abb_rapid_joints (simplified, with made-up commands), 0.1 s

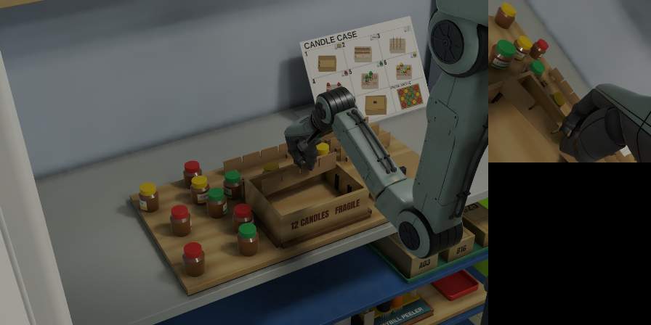R joints 14 1 117 -5 -78 -13, 555 -136 962, 0 -22 -98, 99 -12 2, 0, tips 19 48 148, 30 65 150, 8 64 149, -13 51 67. Torso joints 754. Base. Camera -394 895 1860, 64 -55 -54, -68 -74 -5
MoveAbsJ [14.3,0.6,117.0,-5.4,-77.9,-12.6], v10, fine, tool0;
g_MoveTo 0.0;
Set_thumb [19.5,47.9,148.3];
Set_index [30.4,65.5,149.6];
Set_middle [7.9,64.2,149.3];
Set_ring [-13.4,51.5,67.3];
Set_torso [754.3];
Set_base [0.0,0.0,0.0];

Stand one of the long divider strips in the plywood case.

MoveAbsJ [12.6,0.1,116.0,-9.7,-77.1,-6.8], v200, fine, tool0;
g_MoveTo 0.6;
Set_thumb [20.6,63.1,143.1];
Set_index [29.0,58.3,146.5];
Set_middle [7.3,55.8,145.4];
Set_ring [-13.4,51.5,67.2];
Set_base [0.1,0.0,0.0];
